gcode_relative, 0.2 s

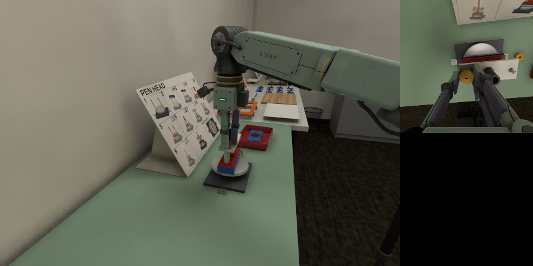R 742 -10 939, 0 0 -100, -35 -94 0, 25. Camera 761 541 1186, 9 -92 -38, -100 -9 -2

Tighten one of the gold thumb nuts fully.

G91 G1 X0.3 Y-0.1 Z-0.1 A0.0 B0.0 C-25.7 S0.4
